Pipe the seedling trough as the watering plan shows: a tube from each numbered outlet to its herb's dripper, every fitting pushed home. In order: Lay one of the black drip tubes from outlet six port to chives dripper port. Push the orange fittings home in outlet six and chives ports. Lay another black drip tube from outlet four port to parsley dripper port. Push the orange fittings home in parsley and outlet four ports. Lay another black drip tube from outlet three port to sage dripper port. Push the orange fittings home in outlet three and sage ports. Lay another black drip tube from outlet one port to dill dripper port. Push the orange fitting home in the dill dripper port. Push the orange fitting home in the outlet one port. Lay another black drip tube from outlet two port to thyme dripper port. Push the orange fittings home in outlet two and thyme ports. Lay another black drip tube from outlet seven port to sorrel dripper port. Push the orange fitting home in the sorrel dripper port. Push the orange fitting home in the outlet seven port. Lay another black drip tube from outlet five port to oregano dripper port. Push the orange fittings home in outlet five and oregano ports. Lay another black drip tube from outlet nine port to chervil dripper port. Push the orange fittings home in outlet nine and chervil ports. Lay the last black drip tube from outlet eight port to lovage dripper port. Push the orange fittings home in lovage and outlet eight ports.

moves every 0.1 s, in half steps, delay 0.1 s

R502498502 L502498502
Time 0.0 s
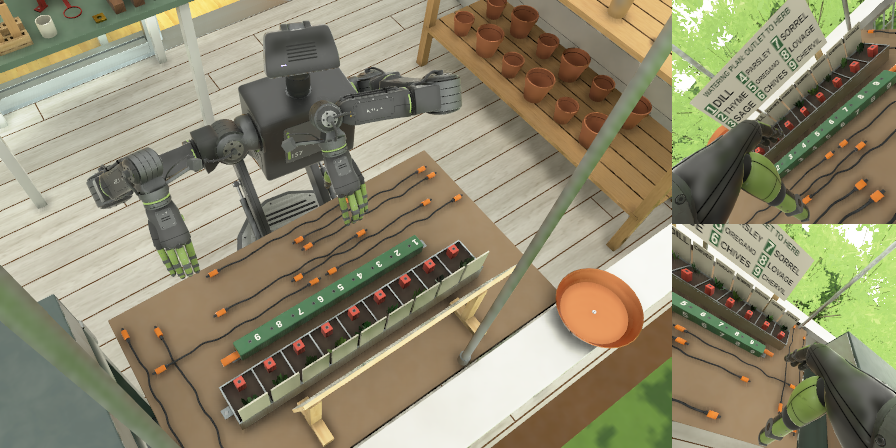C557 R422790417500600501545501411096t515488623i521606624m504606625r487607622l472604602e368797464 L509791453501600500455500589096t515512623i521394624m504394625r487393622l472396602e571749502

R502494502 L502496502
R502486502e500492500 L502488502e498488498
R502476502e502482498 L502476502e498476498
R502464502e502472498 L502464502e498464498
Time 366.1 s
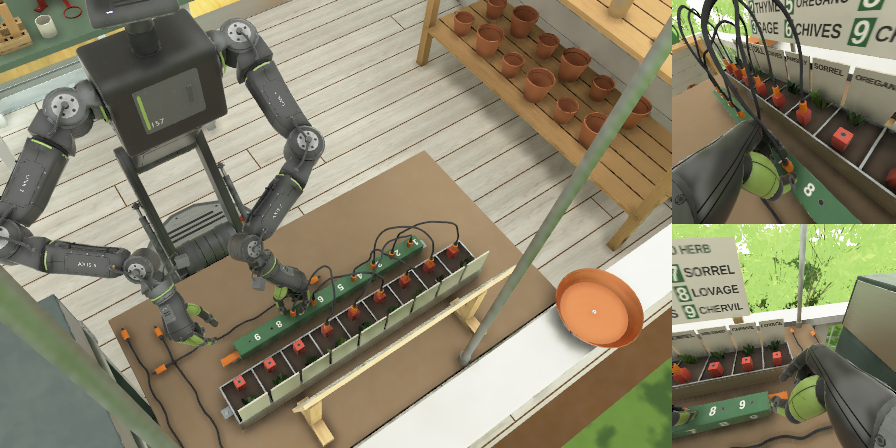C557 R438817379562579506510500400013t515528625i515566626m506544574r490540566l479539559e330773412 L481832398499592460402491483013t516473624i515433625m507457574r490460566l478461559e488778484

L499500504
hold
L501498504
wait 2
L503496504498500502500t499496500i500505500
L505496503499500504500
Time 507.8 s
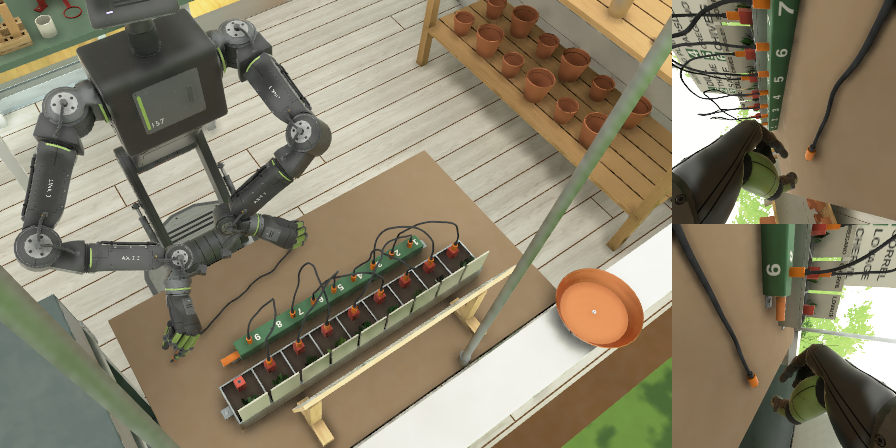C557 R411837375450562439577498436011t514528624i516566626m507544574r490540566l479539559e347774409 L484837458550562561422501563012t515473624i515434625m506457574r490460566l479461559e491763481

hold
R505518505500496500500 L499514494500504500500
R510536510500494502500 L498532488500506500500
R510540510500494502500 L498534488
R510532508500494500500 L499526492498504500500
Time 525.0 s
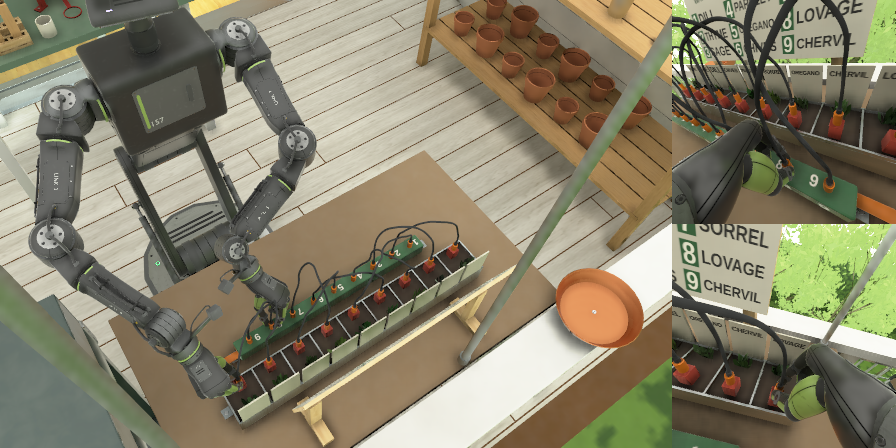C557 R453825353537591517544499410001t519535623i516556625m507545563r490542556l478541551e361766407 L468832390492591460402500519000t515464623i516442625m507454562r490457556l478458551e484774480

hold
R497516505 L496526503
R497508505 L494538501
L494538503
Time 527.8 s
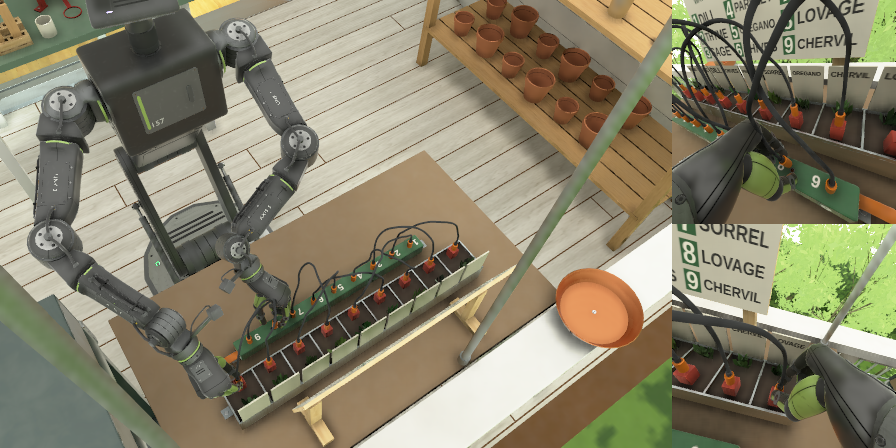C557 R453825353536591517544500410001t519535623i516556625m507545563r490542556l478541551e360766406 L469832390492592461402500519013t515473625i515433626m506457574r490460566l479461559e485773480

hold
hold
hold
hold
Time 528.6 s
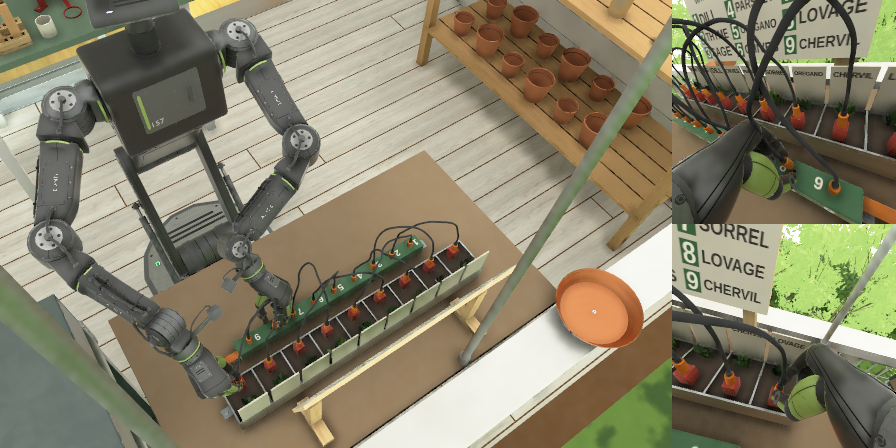C557 R453825353536591517544500410001t519535623i516556625m507545563r490542556l478541551e360766406 L470831391492592461402500519013t515473625i515433626m506457574r490460566l479461559e487773481

L507496505
hold
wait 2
Lt500494500i500507500
L502498502
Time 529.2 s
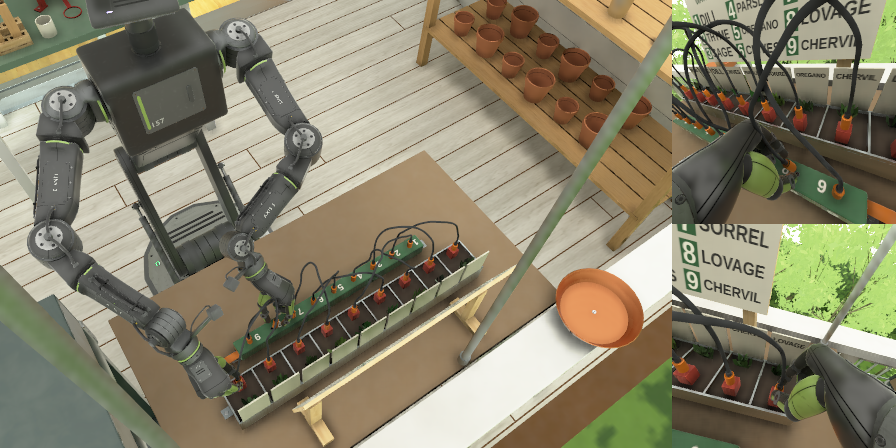C557 R453825353537591517544500410001t519535623i516556625m507545563r490542556l478541551e360766406 L471831391492592461402500519013t515473625i515433626m506457574r490460566l479461559e487773481

Li501507500
Lt500495500i501507500
Lt500495500i501507500
Lt500495499i501506498
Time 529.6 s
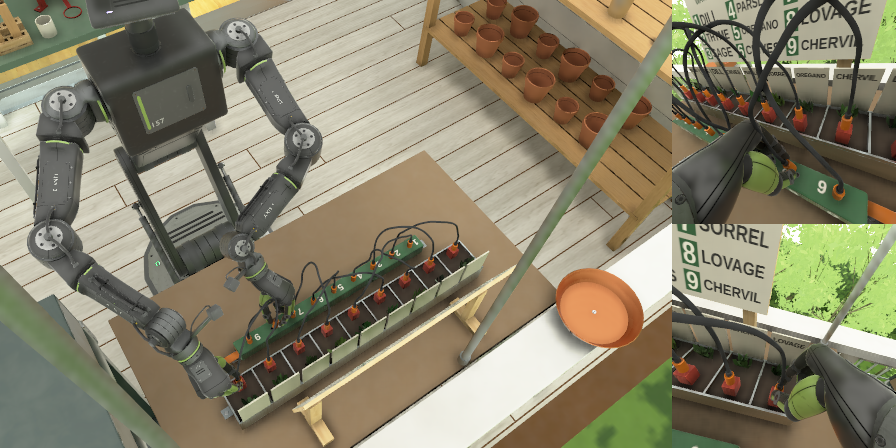C557 R453825353536591517544500410001t519535623i516556625m507545563r490542556l478541551e360766406 L471831391492592461402500519003t515467625i516441627m506457574r490460566l479461559e488773481

Lt501486496i502515495m500500498r500500498l500500499
Lt502479493i504522492m500500497r500500497l501500497
Lt502477492i504523491m500500497
Lm500500497r500500497
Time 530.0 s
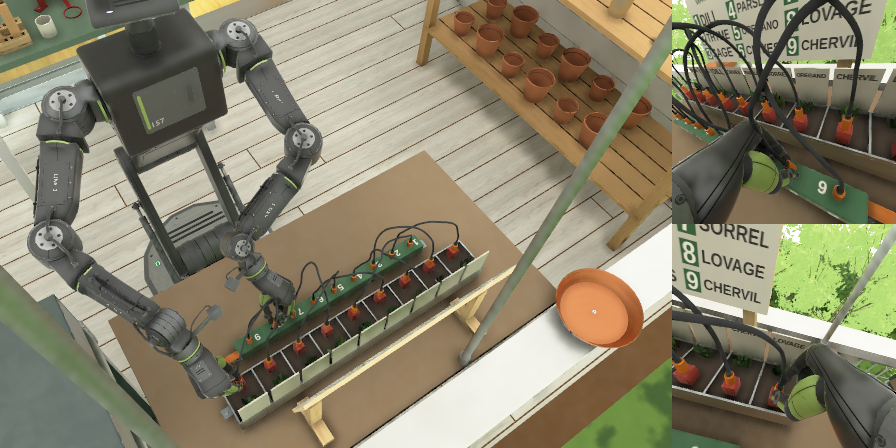C557 R453825353536591517544500410001t519535623i516556625m507545563r490542556l478541551e360766406 L471831391492592461402500519001t515466625i518443627m506457572r490460564l479461558e488773481

Lm500500497r500500497l500500498
Lt505481494i500519492m500500497l500500498
Lt505486496i500514495m500500497r500500497l500499498
Lt505488497i502512496m500500497l501499498
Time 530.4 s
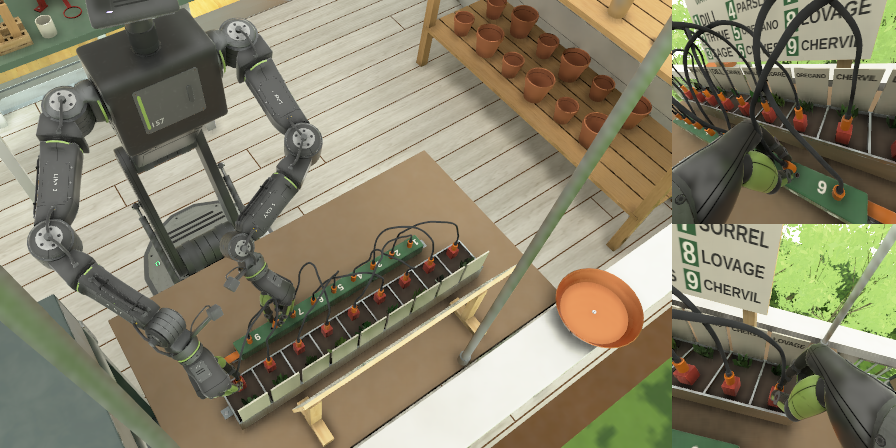C557 R453825353536591517544500410001t519535623i516556625m507545563r490542556l478541551e360766406 L471831391492592461402500519001t511466625i516444626m506457568r490460561l479460555e488773481

Lm500500497r500499497l500499498
Lt504487496m500500497l500499498
R499506504t501522491i504478490r500501500 L500498502t504486496i501514495
R499504504500500500500t500502499i500498499r500501500 Lm500499498r500499499l500499498
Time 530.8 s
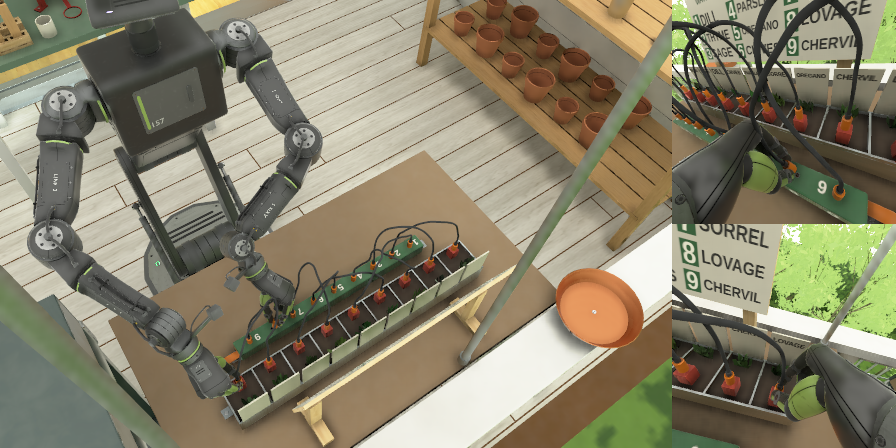C557 R453825353536591517544500410001t519535623i516556625m507545563r490542556l478541551e360766406 L471831391492592461402500519001t512466625i517443627m506456565r490459558l479459553e488773481

R499502504t500498500i500502500r500499500 Lt504485496i501515495
Rt500496500i500504500r500499500 Lm500499499r499499499
Rt499494500i500506500m500500502r500499502l500499501 Lr499499499
Rt497495501i499507500m500499505r500499504l500499503 Lt504484495i503516494
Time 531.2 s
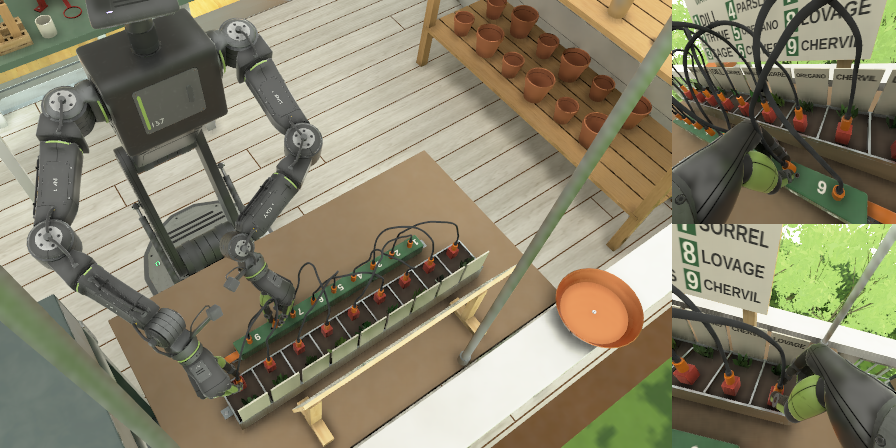C557 R453825353537591517544500410005t519532623i516559625m507545563r490542556l478541551e360766406 L471831391492592461402500519002t512466625i516443627m506455563r490458557l478458551e488772481

R496492501t497497501m500497506r499501505l501498506 Lt504482494i503518493r500499499
R487488496m500499506r500499506
R478484492 Lt505481494
R472480491m499501504r500498503l500500502
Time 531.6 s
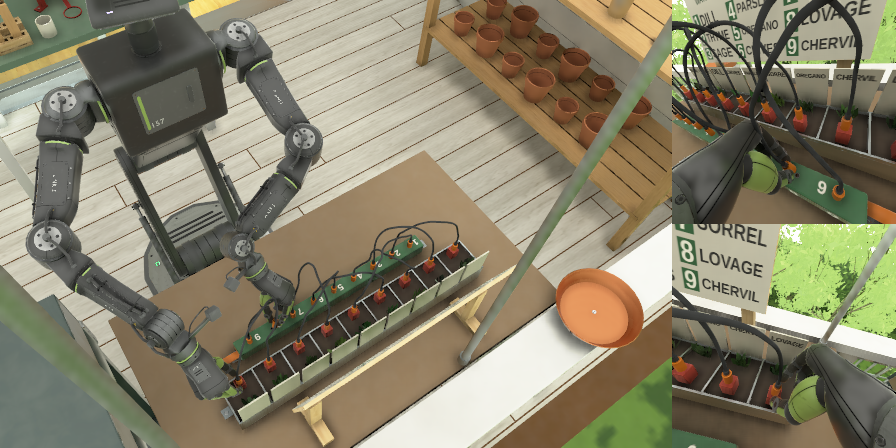C557 R451825352536591518544500410012t516527624i515566625m507543570r490541562l479539556e358766406 L471831391492592461402500519002t512467625i516444626m506455563r490457556l478458551e488772481

R468476490i500499500m499501503r500500502l500500502 L500496502t505480494i503518493
R463474486m500500502r500500502 L501490504
R457472486t499500500m500500502l500500502 L498488502504500499500i504519493
R451472489r500500501 L496490499511500496500t505479493
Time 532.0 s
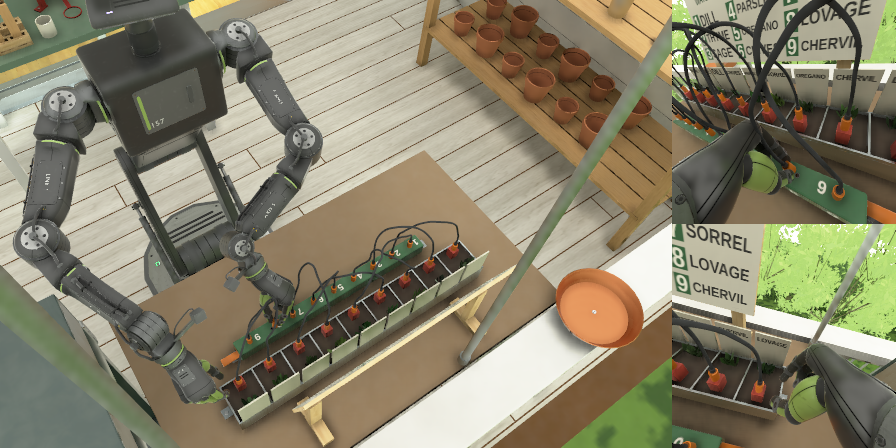C557 R444820349537591517544500410013t516527624i515566625m506543573r490540565l478539558e351764406 L471830391492592461402500519002t512467625i516444626m506455563r490457556l478458550e488772481

R458478495e469484499 L493492495517500493500i503520492
R480488500e488490500 L493492495523500490500t506483495i497517493
Rl501500500 L491494498524500489500t508488497i493514494r500499500e446500469
L491496498525500491500t511490497i492513494e442504474
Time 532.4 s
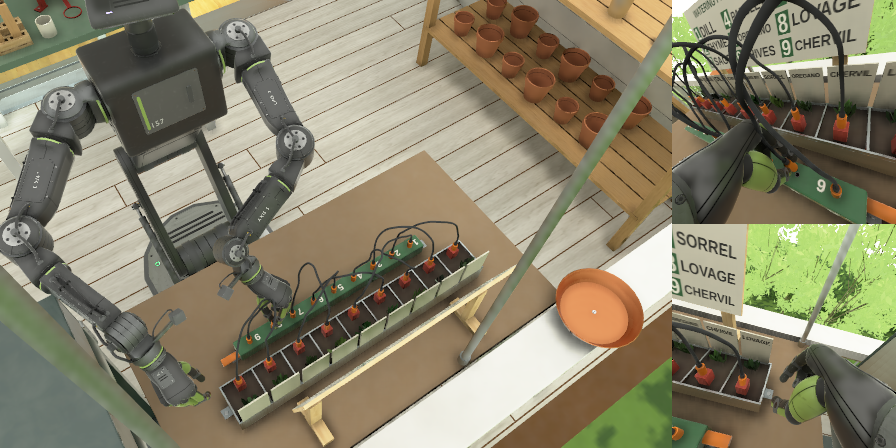C557 R437816347537591517544499410012t515527624i515566625m506543574r490540566l478539560e347761406 L470829390497596472402502519000t508461623i527448626m506455563r490457556l478458550e482770477

L494498499521500492500t514488497i497515494e447498477
L496496499513500494500t514484496i501514495
L496496501506500497500t510482494
Lt505481494
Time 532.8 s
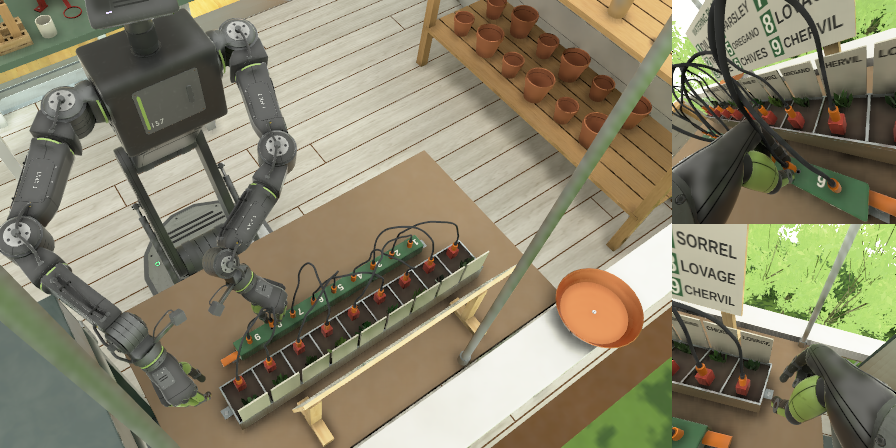C557 R437817347536591518544500410012t515527624i515566625m506543574r490540566l479539559e347761406 L469829390503599487402505520003t515467626i516444626m506455563r490457556l478458551e472770473

Lt498482494i502516494
L503496504500500500500i502518493
Lt497483494i503518493
Li503519493
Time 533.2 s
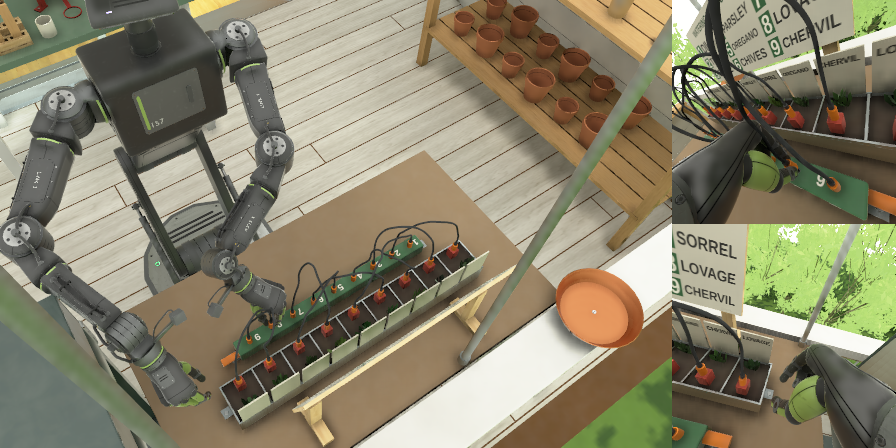C557 R437817347536591518544500410012t515527624i515566625m506543574r490540566l479539559e347762406 L469829390503599488402505520001t518466625i516443627m506455563r490457556l478458551e471769472

L499498504t497482494
L499502504i504520493
L499506506502500498500i504520492
L499506506t499481494i503521492
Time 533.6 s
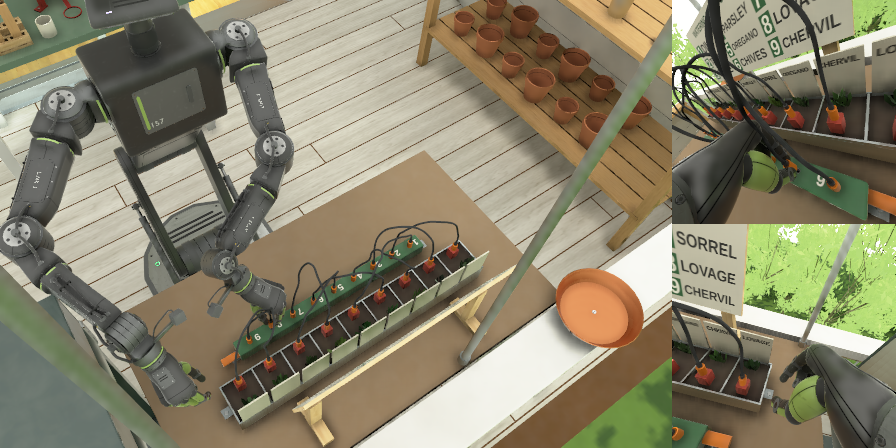C557 R437817347536591518544500410012t515527624i515566625m506543574r490540566l479539559e347762406 L469830390503599488402505520001t515466625i519443627m506455563r490457556l478458551e470770472

L501504504t502481493i499521491
L501504504t507485496i499515494
L501504504t509487497i502511496
Lt509486496i502512496
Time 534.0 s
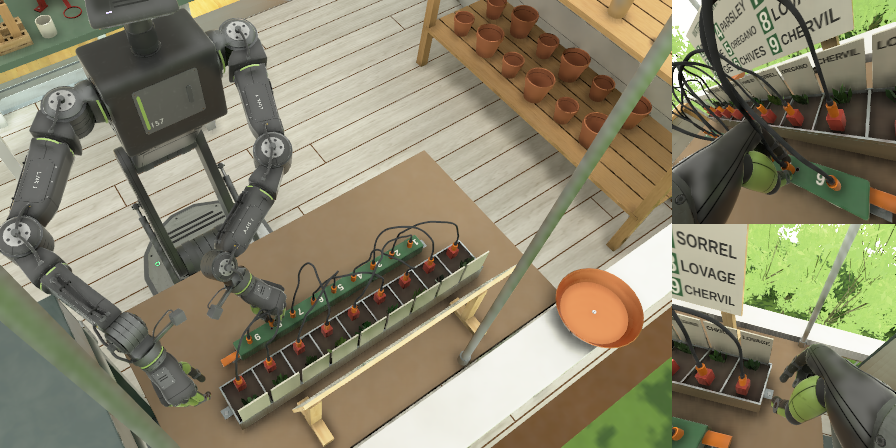C557 R437817347536591518544500410012t515527624i515566625m506543574r490540566l479539559e347762406 L469831390504599489402506520001t509466625i516445626m506455563r490457556l478458551e470770472

Lt509484495i502514495
Lt509482495i503516494
Lt508481494i503519493
Lt508478492i504522491
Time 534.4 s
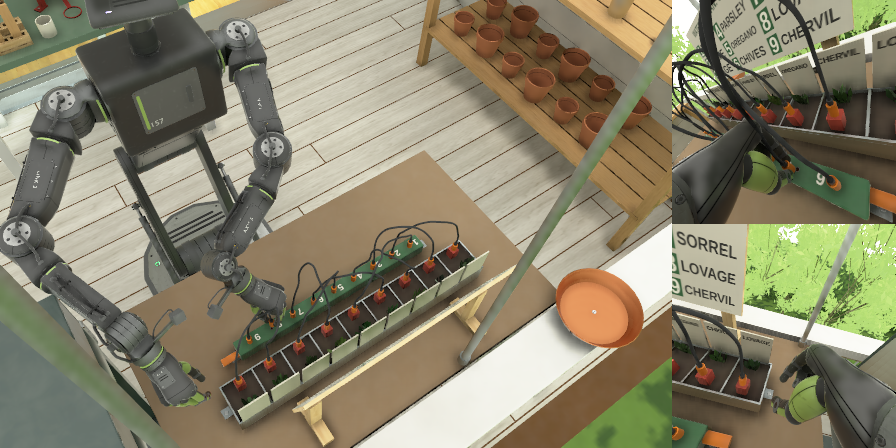C557 R437817347536591518544500410012t515527624i515566625m506543574r490540566l479539559e347762406 L469831390504599489402506520002t511466625i516444627m506455563r490457556l478458551e470771472

L498498502t508477492
L498494502
L500494500
L502494498
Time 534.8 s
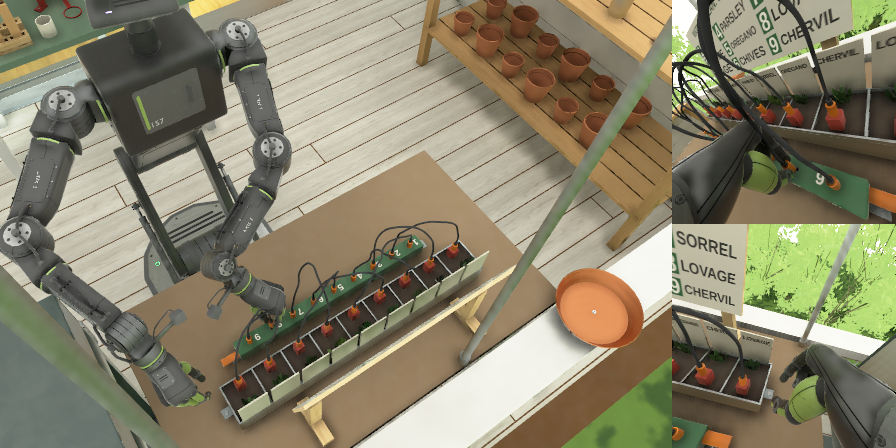C557 R437817347536591518544500410012t515527624i515566625m506543574r490540566l479539559e347762406 L468831390504599489402506520001t511466625i516444626m506455563r490457556l478458551e470770472

R499496504 L499496496
L499496496
hold
hold
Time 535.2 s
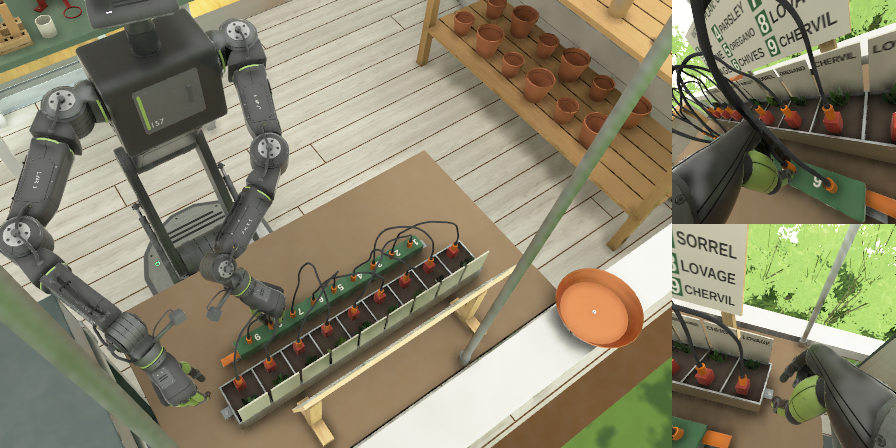C557 R437817347537591518544500410012t515527624i515566625m506543574r490540566l479539559e347762406 L468830388504599489402506520001t512466625i516444626m506455563r490457556l478458551e468770471

hold
L501500504
L501502504
L499502504
L501502504
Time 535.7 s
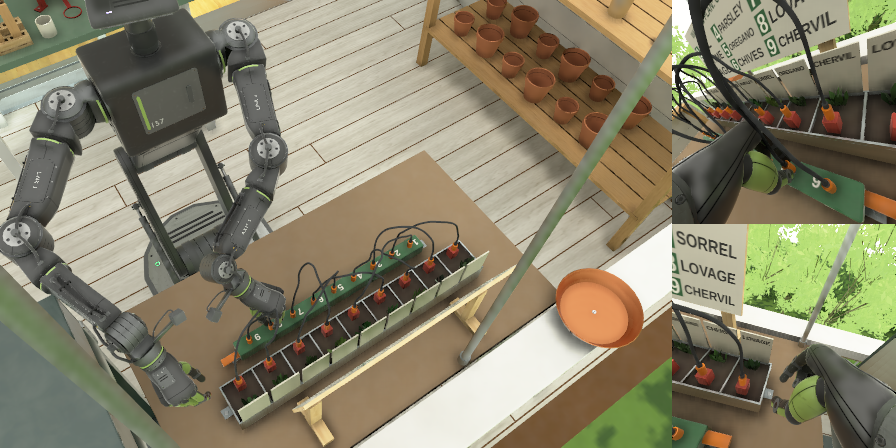C557 R437817347536591518544500410012t515527624i515566625m506543574r490540566l479539559e347762406 L468831388504599489402506520001t512466625i516444626m506455563r490457556l478458551e467770471

L501504504
L501504504
hold
hold
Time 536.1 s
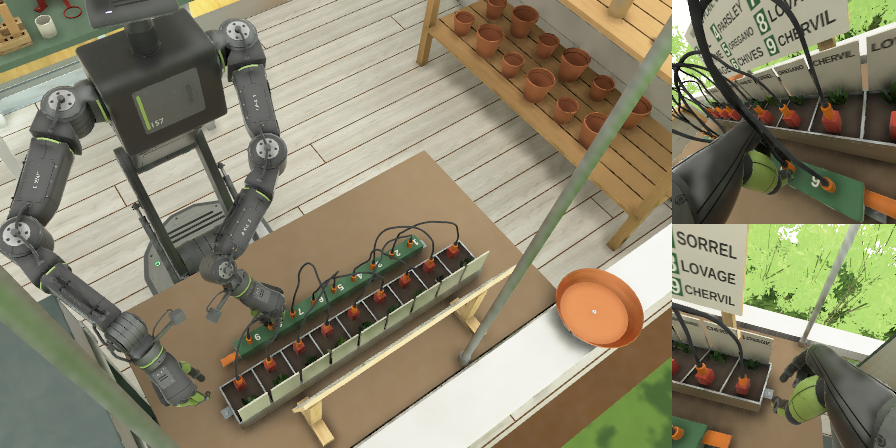C557 R437817347536591518544500410012t515527624i515566625m506543574r490540566l479539559e347762406 L468831388504599489402506520001t512466625i516444626m506455563r490457556l478458551e467771471

L501504504
L499506504
L499508506
L499508506
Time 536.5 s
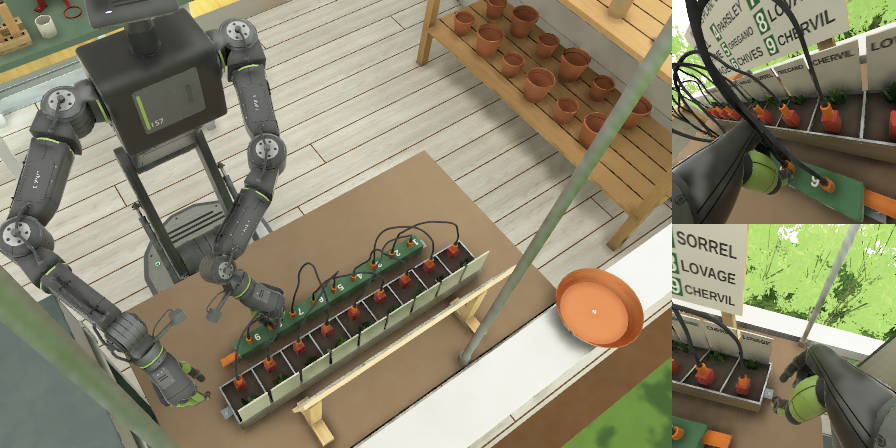C557 R437817347536591518544500410012t515527624i515566625m506543574r490540566l479539559e347762406 L468832388504599489402506520001t512466625i516444626m506455563r490457556l478458551e467771471

L499510504
L499510504
hold
L499508506
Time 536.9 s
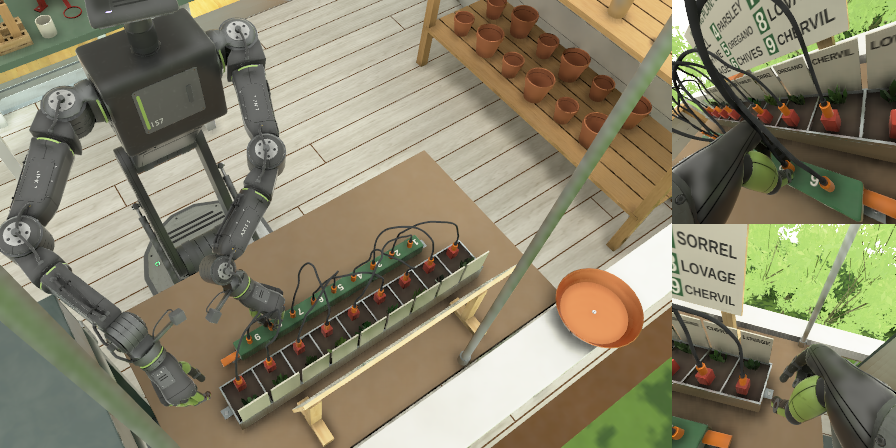C557 R437817347536591518544500410012t515527624i515566625m506543574r490540566l479539559e347762406 L468832388504599489402507520001t512466625i516444626m506455563r490457556l478458551e466771471

hold
hold
L501504504t504488497i502512496
L501502504500500500500t499500500i500501500
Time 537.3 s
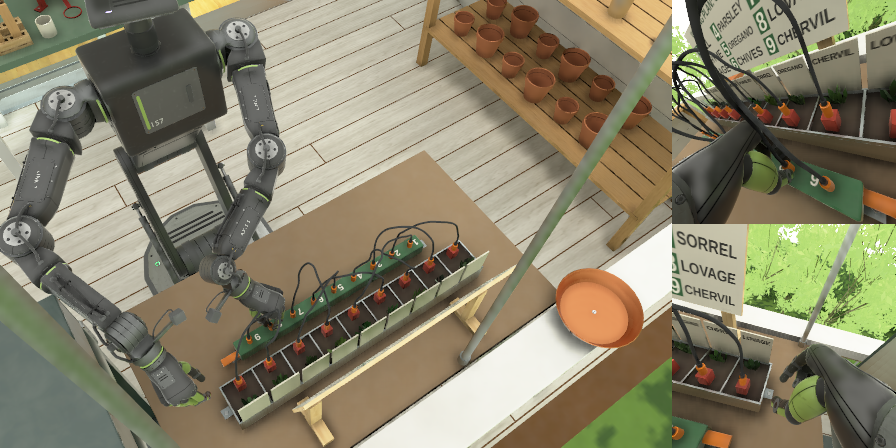C557 R437817347536591518544500410012t515527624i515566625m506543574r490540566l479539559e347762406 L468832388504599489402507520001t512466625i516444627m506455563r490457556l478458551e466771471

L500502502t500502500i500498500
L501500504498500500500t501504500i500496500
L501498508491500504500t502509499i499489498m500500502r500501502l500501501
L502498512485500507500t503509499i499488498m500500504r500500504l500502505
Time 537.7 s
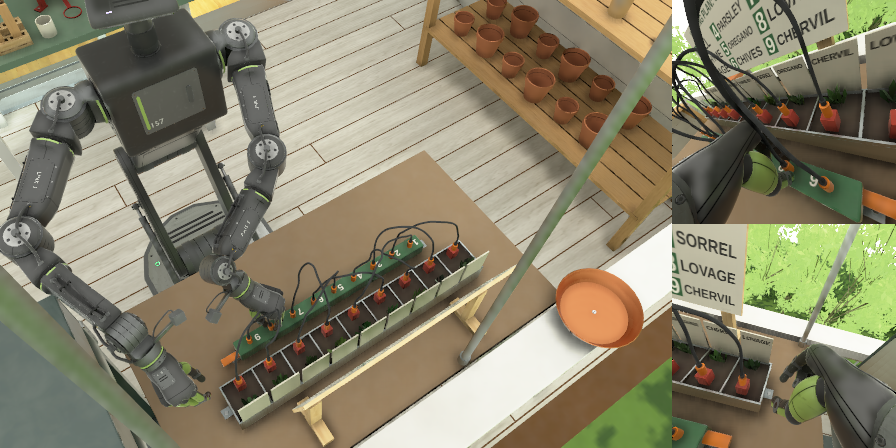C557 R437817347537591518544500410012t515527624i515566625m506543574r490540566l479539559e347762406 L468832388504599487402507520006t511469625i516440627m506455563r490457556l478458551e467771471

L503496514481500508500t502503500i499493499m500501504r500501504l500501504
L502496512479500508500t502499500i500499500m500501507r500503504l501502504
L502496510481500510500m500500504r500503504l501501504
L502498510481500510500t501498500i500502500m500499504r500501504l501501504
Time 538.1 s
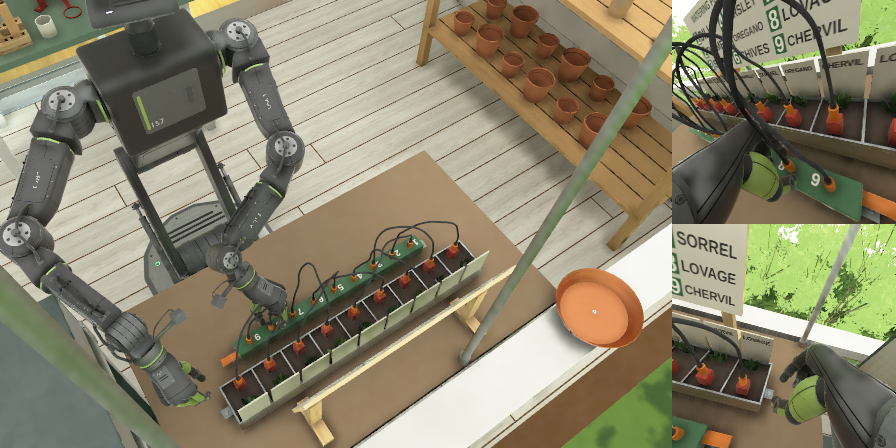C557 R437817347536591518544500410012t515527624i515566625m506543574r490540566l479539559e347762406 L468832389498596473402504519015t514474624i515432625m507456569r490459561l478461555e477773476

L502498512481500508500m500500502r500499503e534504520
L502498512481500508500m500500502r500500502l500500502
Li500501500m500500502r500500502
L501498504496500503500
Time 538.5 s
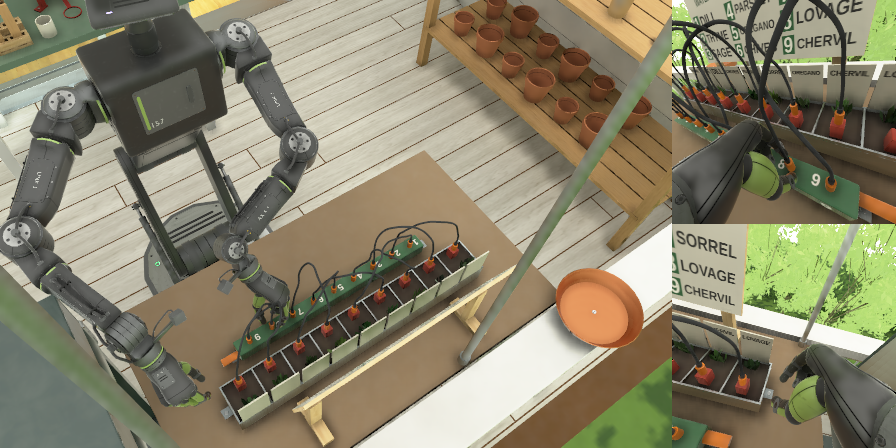C557 R437817347536591518544500410012t515527624i515566625m506543574r490540566l479539559e347762406 L469832391493592461402500519013t515473624i515433625m507456572r490460565l479461559e485775481

Lm500500502
hold
L500498502500500502500
L504498501502500510500
